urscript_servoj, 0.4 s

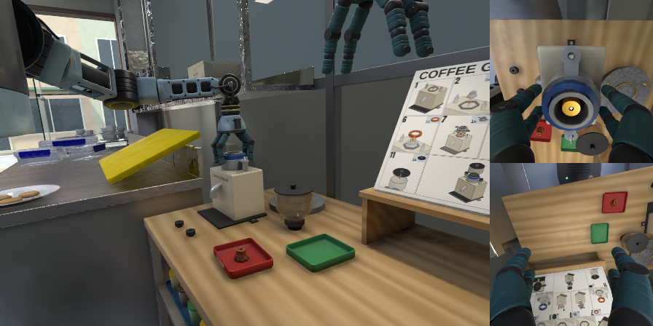R joints 98 12 -74 57 -93 109 136, 565 -78 389, 0 0 -100, 0 100 0, 112, tips 19 -66 131, 19 66 131, -19 66 131, -19 -66 131. L joints 62 59 -60 73 -105 92 19, 529 434 185, 0 0 -100, 99 16 0, 84, tips 19 50 131, 19 -50 131, -19 -50 131, -19 50 131. Torso joints 739. Base. Camera 256 -387 324, 35 92 -18, 93 -36 -6
servoj([1.7147, 0.2069, -1.2962, 0.9943, -1.6188, 1.9021, 2.3695]) # right
rq_move(0) # right
set_thumb([0.019, -0.066, 0.131]) # right
set_index([0.019, 0.066, 0.131]) # right
set_middle([-0.019, 0.066, 0.131]) # right
set_ring([-0.019, -0.066, 0.131]) # right
servoj([1.0903, 1.0312, -1.0385, 1.2717, -1.8315, 1.5973, 0.3310]) # left
rq_move(63) # left
set_thumb([0.019, 0.050, 0.131]) # left
set_index([0.019, -0.050, 0.131]) # left
set_middle([-0.019, -0.050, 0.131]) # left
set_ring([-0.019, 0.050, 0.131]) # left
set_torso([0.739])
set_base([0.000, 0.000, 0.0000])

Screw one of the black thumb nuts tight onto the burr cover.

servoj([1.7150, 0.2059, -1.2964, 0.9926, -1.6190, 1.9020, 2.3688]) # right
servoj([1.1714, 1.0373, -1.0142, 1.2867, -1.8205, 1.7037, 0.3360]) # left
set_thumb([0.018, 0.050, 0.131]) # left
set_base([0.000, 0.000, 0.0001])
